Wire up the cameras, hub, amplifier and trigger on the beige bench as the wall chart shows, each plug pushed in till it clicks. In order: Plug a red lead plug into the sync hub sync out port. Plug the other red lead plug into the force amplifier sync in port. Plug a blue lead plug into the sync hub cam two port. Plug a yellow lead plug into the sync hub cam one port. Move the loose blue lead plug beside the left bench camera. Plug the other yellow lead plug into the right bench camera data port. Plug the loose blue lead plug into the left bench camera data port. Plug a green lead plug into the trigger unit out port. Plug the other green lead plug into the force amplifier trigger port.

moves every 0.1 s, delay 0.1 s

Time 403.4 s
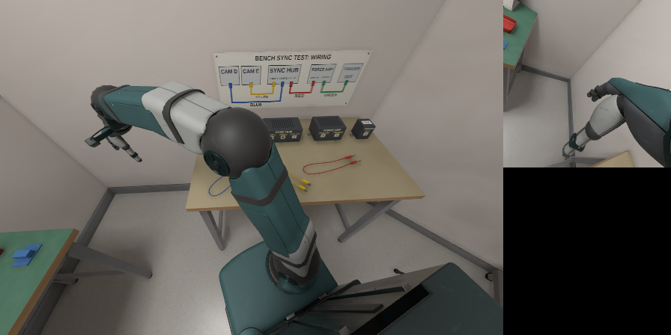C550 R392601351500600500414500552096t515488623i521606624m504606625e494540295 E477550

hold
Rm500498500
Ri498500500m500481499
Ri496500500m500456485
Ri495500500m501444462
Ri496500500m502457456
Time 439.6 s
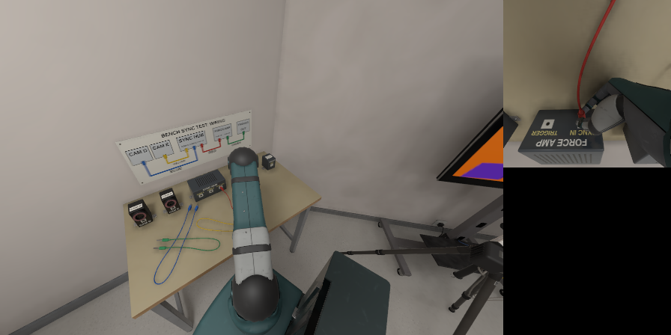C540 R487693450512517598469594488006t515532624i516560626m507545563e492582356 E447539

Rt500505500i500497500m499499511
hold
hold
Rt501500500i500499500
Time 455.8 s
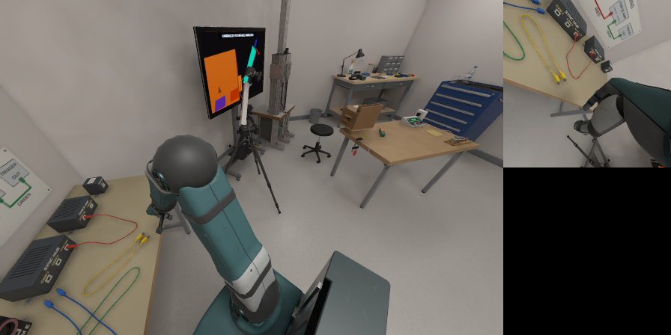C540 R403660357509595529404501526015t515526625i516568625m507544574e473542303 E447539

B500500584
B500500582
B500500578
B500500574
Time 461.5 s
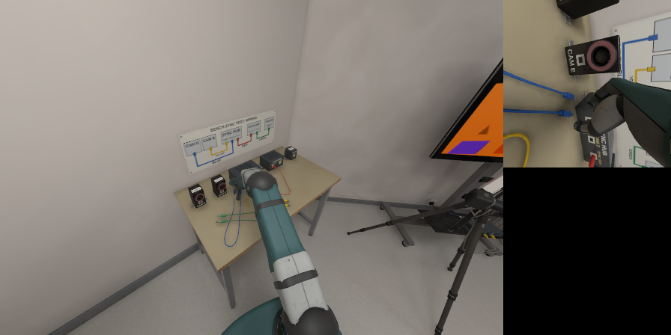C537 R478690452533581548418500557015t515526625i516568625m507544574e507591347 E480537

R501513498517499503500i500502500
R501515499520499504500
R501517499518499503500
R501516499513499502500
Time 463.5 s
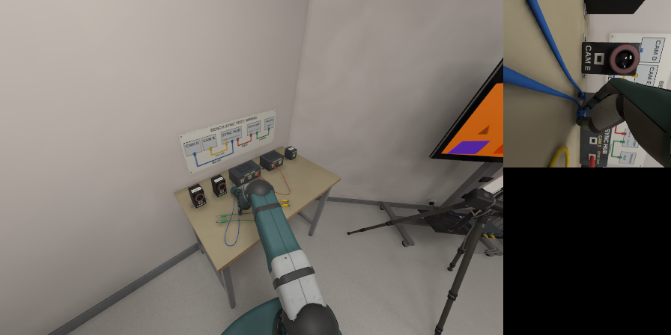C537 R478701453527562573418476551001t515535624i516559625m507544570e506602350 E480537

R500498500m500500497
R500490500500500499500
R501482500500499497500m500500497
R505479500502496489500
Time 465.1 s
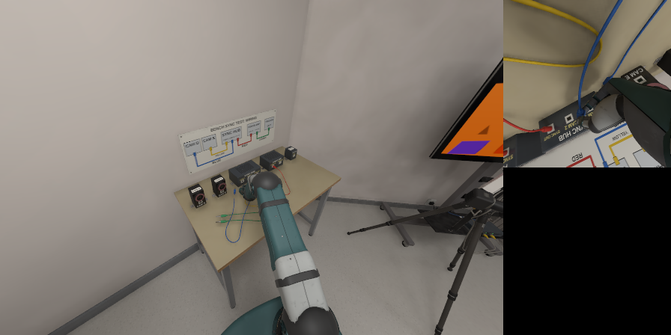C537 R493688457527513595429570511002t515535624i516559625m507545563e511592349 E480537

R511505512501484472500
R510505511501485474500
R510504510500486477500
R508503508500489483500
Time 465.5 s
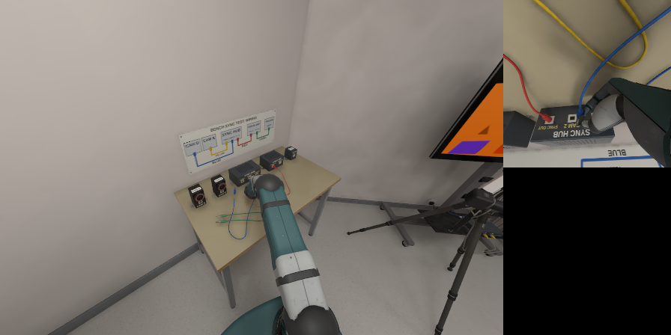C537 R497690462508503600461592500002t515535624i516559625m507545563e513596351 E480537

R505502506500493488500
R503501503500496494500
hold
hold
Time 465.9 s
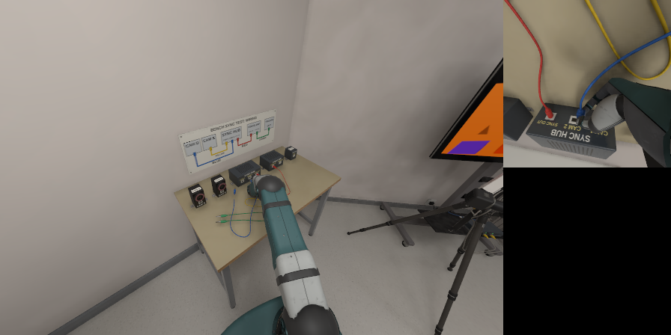C537 R499691465497503600479598497002t515535624i516559625m507545563e515599352 E480537

hold
hold
R503502506501499498500
R505505513501499497500
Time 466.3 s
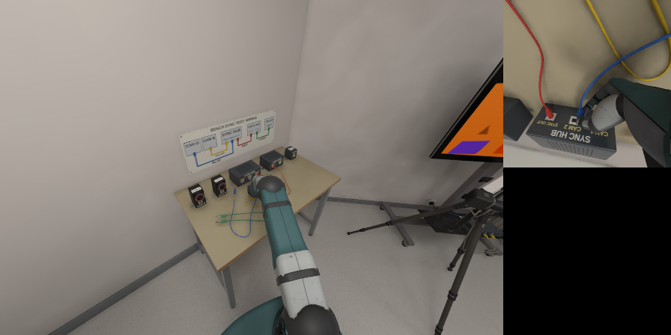C537 R499691465497503600479598497002t515535624i516559625m507545563e515599352 E480537

R505507516501498496500
R504505515
R500503511500499498500
R497501508500499499500
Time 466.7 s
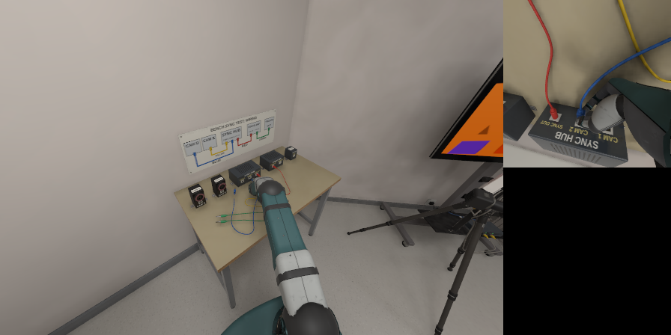C537 R501694471495502600484599498002t515535624i516559625m507545563e516605354 E480537

R497500505
hold
hold
hold
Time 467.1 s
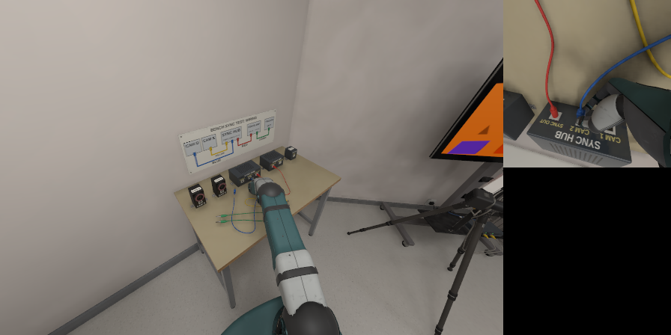C537 R500694473494502600485599497002t515535624i516559625m507545563e516608354 E480537

R499500500
R498501501t501509497i502490496
R497501503i502489496
R497501504t500510497
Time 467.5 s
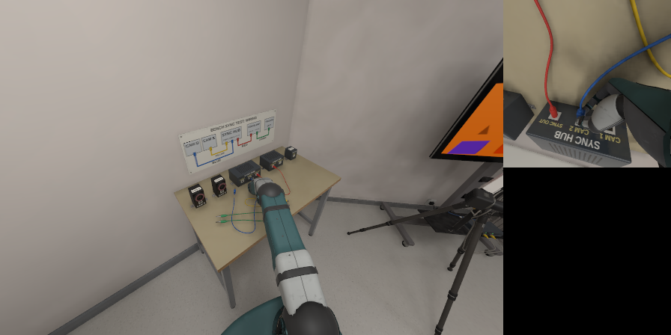C537 R499694473494502600485599497002t515535624i516559625m507545563e516608354 E480537

R497500504
R498500503500499500500
R498500503
R498501502499499499500
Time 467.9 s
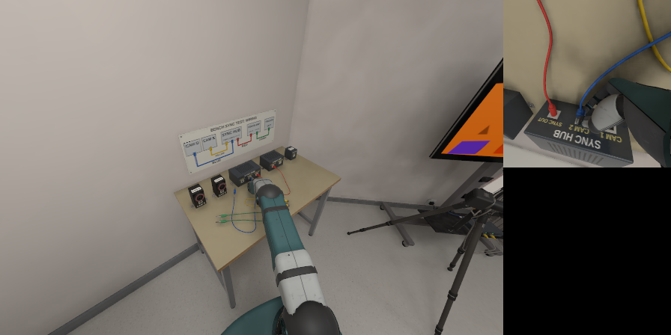C537 R498694475493502600485599497001t515535624i516559625m507545563e515610354 E480537

R498501501
R498500501
hold
hold
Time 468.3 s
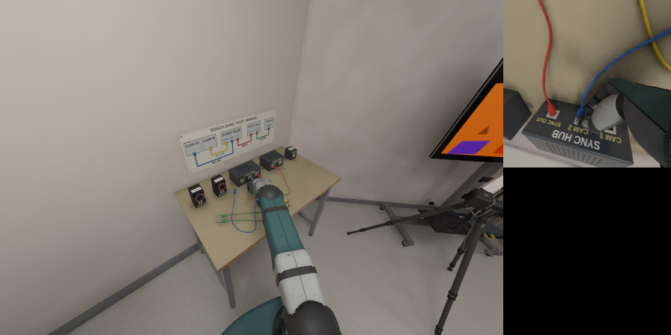C537 R497695475492503600486599496001t515535624i516559625m507545563e515611354 E480537

R500499502499499499500t501512496i502487495
R499499503499498498500t501516495i503483494
R498500504t501517494
R498502504
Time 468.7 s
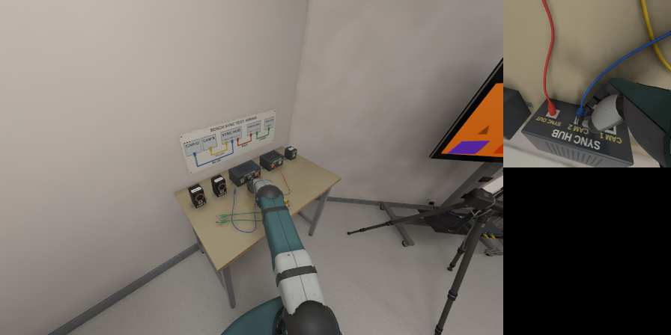C537 R497694476491504600487599495001t515536624i516558625m507545563e515612354 E480537

R497503504i502483493
R497504503
R496502501
R495500501500499500500
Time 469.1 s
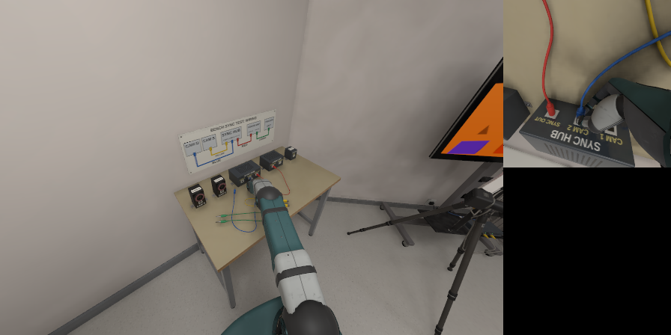C537 R497695477491503600488599495001t516536624i516558625m507545563e515613355 E480537

R495498501
R496497502
R498499503
R499500503
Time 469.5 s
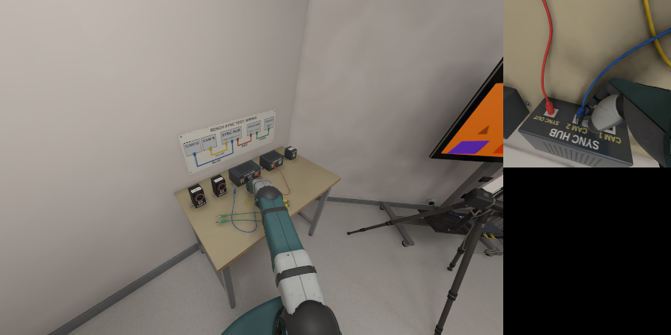C537 R496695476491504599488599495001t516536624i516558625m507545563e514613354 E480537

hold
R499500502500500500500
R499500503
R499500503
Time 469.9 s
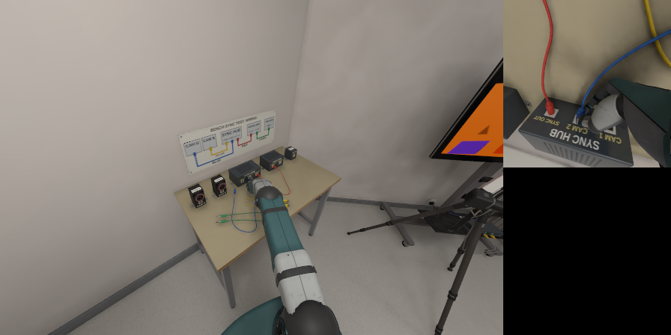C537 R496695476491504599488599495001t516536624i516558625m507545563e515613355 E480537

hold
hold
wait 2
Rt500521492i504480491
R498499503t502531486i506471485
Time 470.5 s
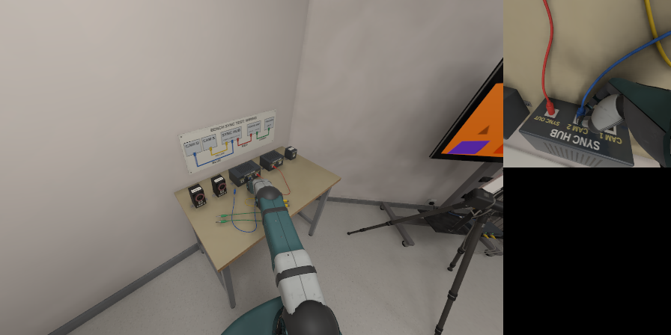C537 R496695476491504600488599495001t516536624i516558625m507545563e515613355 E480537

R497498504t502532485i505469483
R497499505
R496498507i505469483
R495498507
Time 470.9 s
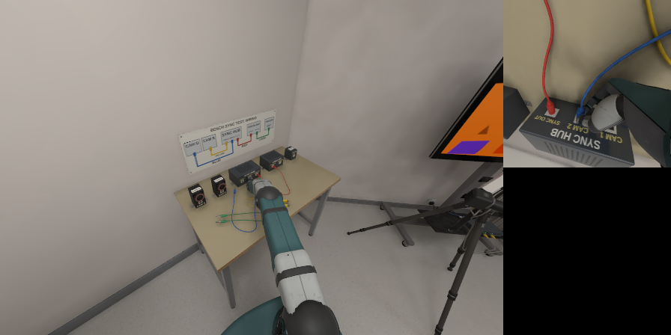C537 R496695477491504599488599495000t516536624i517557625m507545563e514613355 E480537

R493498506501499500500
R493499505
R494498503
R495496504
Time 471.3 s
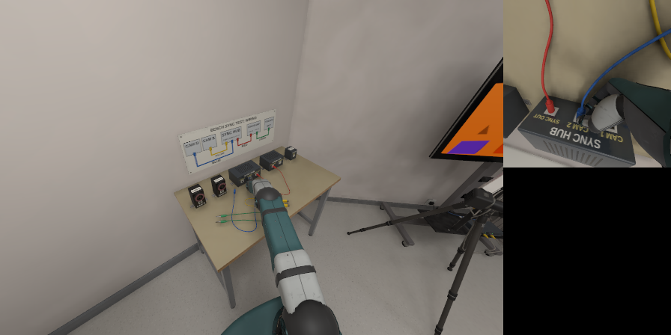C537 R495695477490504599488599495000t516536624i516557625m507545563e514615355 E480537

R496495505
R497496506
R497497507
R497499507
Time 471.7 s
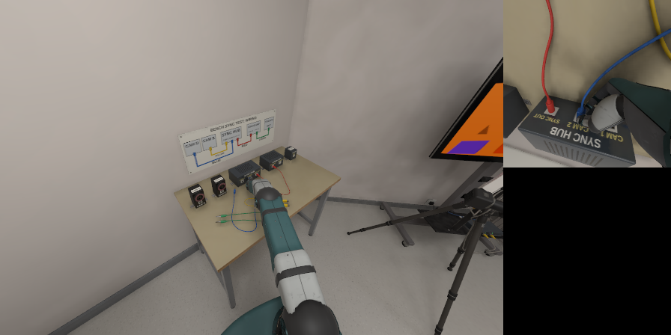C537 R495695478490504599488599495000t516537624i516558625m507545563e514615355 E480537

R496500506t504532484
hold
hold
R496498505
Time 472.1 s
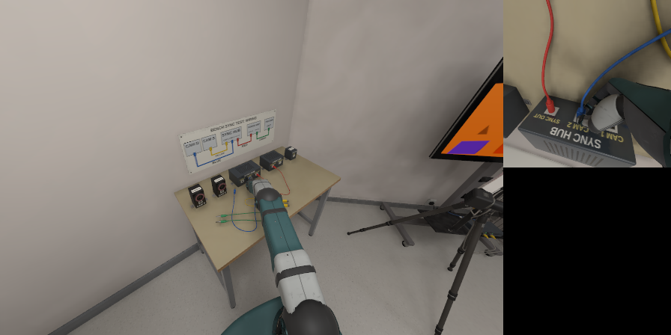C537 R495695478490504599488599495000t516536624i516557625m507545563e514615355 E480537

hold
hold
R498499503
R500500500500500500500
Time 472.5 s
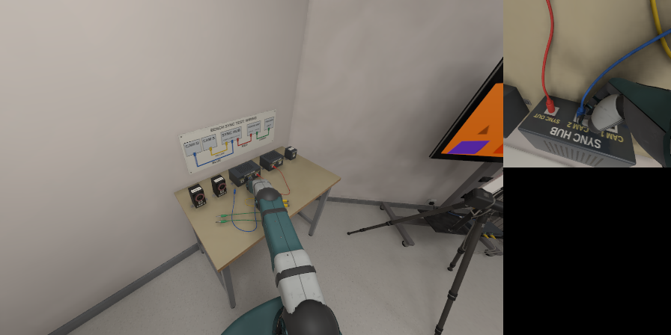C537 R495695478490504599488599495000t516537624i516558625m507545563e514615355 E480537

R501500499
R501500499
hold
R500500499
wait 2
Rt502517494i503484494
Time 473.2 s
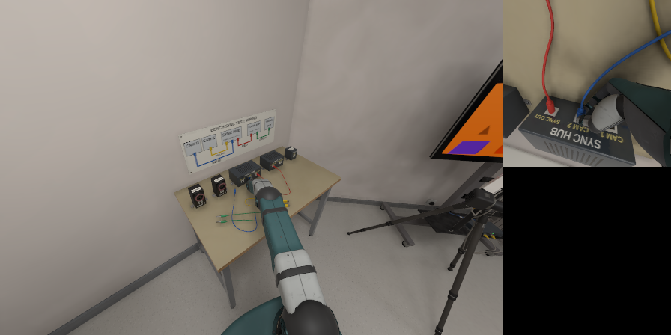C537 R496695477490504599488599495000t516536624i516558625m507545563e515614354 E480537

Rt501500500i500499500
Rt500498500i500502500
Rt500496500i499504500
Rt500494500i499506500m500500502
Rt500494500i499506500m500501504
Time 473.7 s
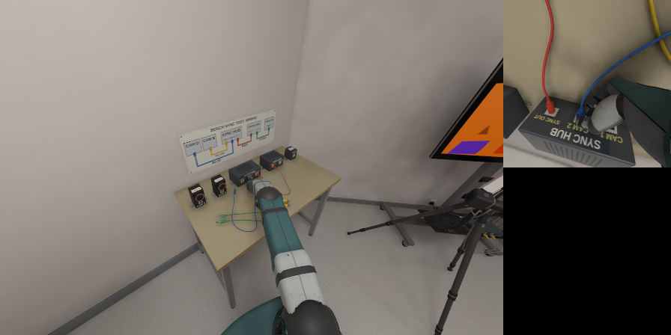C537 R496695477490504599488599495004t516533624i516560625m507545563e515614354 E480537

Rt500496500i500503500m500499505
Rt500499500i500501500m499498507
Rm499499506
R499501500i499500500m499501504
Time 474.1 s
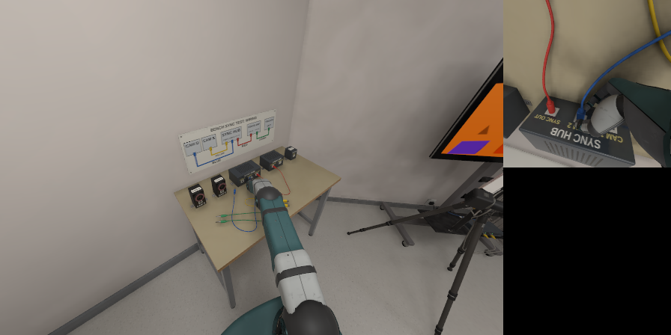C537 R496695477490504599488599495011t515528624i516565625m506544569e515614354 E480537

Rm500500502
Rm500500502
R500500500
R501500500m500500502
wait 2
R502499490t500497500i500504500
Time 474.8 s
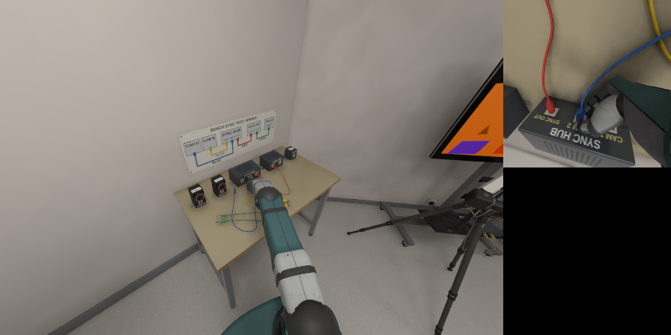C537 R496695477490504599488599495010t515528624i515564625m506544574e515614354 E480537

R504497480
R506492473500502503500i500505500
R507485473499505506500i500502500
R511473478498512514500
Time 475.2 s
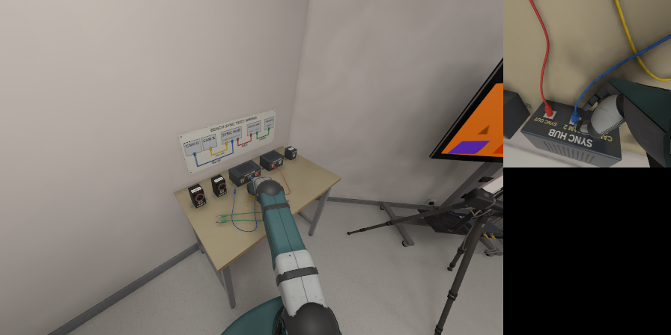C537 R498693468492504600485599495015t515526624i515568625m506544574e515605353 E480537

R516461483496518521500i500499500
R519452487495523526500
R521447488495526529500
R522446488496527530500
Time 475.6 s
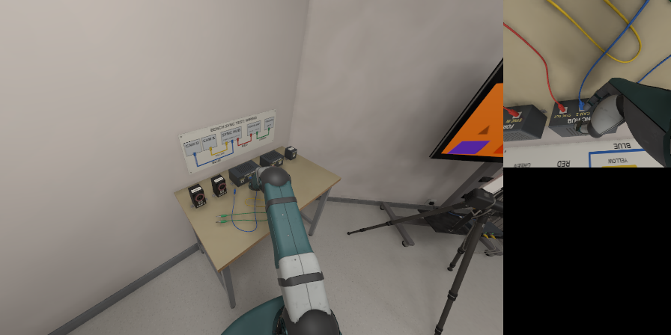C537 R505676461517511598455589498015t515526624i515568625m506544574e517586348 E480537

R522448488496527530500
R522454488496528531500
R523462489496528531500
R524472489496528530500
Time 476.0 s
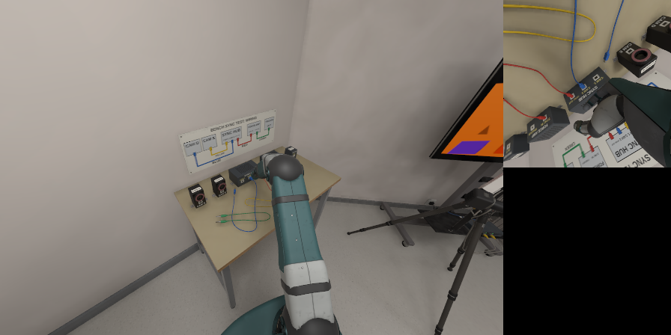C537 R515657455544530584424563517015t515526624i515568625m506544574e521570339 E480537

R525482489497528530500
R525493489498529530500
R525503489498529530500
R525514489498529530500
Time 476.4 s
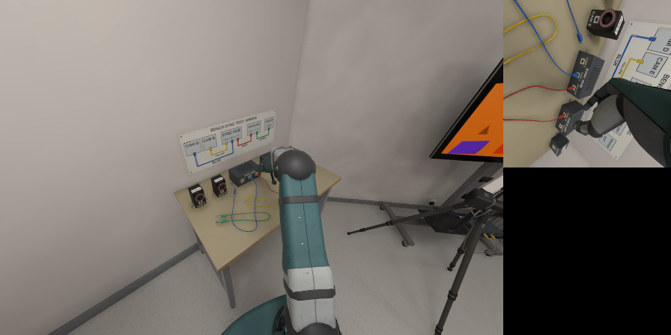C537 R524652451555553565417533544015t515526624i515568625m506544574e526563333 E480537

R526523489499530531500
R526534488500530530500
R527541488501530530500
R527545487501530530500
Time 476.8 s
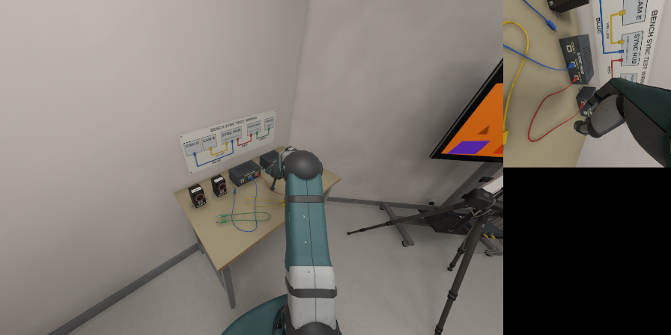C537 R536664444546580538440497580015t515526624i515568625m506544574e530564335 E480537

R527546488502530530500
R525543488502527526500
R522537490502523522500
R517527492502517517500
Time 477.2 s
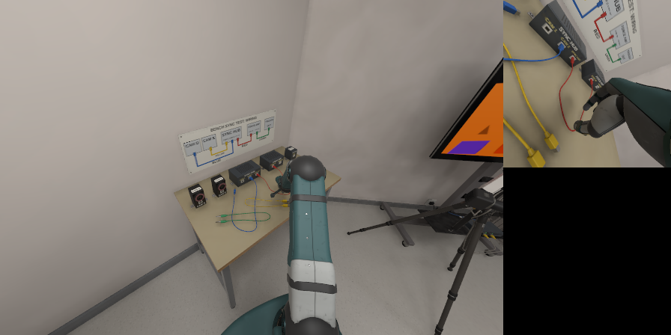C537 R546683439523594525481479596015t515526624i515568625m506544574e536571340 E480537

R512518494502512511500
R506509497501506506500
hold
R501500500
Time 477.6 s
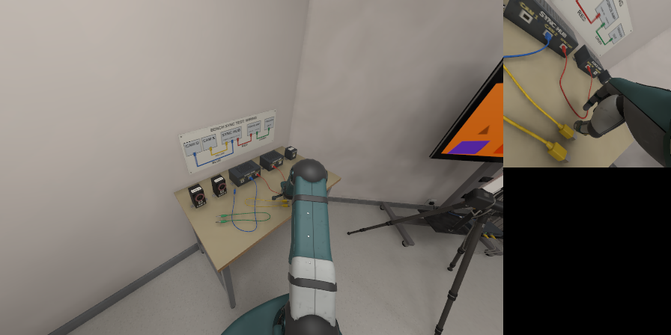C537 R549690437513596524499476597015t515526624i515568625m506544574e540576343 E480537

hold
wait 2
R500507494
R501515489500500499500
R501518489
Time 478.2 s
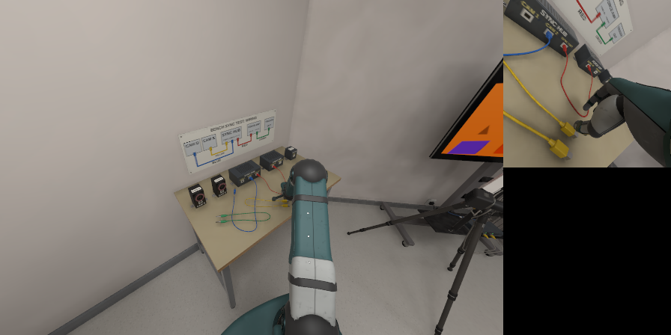C537 R549692435513596524499476597015t515526624i515568625m506544574e540576343 E480537

R501518493
R500516496
R500514498
R500509499
